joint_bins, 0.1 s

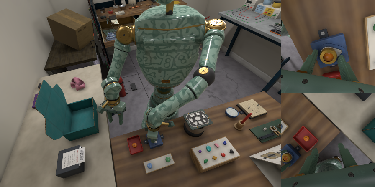R joints 29 23 -12 117 133 161 -38, 467 -276 154, 30 -5 -95, -21 -98 -2, 49. L joints 81 -12 -108 47 -113 84 -62, 492 -74 46, -2 -1 -100, 99 -15 -1, 49. Torso joints 405. Base. Camera 815 -60 769, -66 -12 -74, -9 99 -8

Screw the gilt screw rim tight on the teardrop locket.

128 128 128 128 128 128 128 114 127 128 131 128 125 129 168 114 128 128 128 128
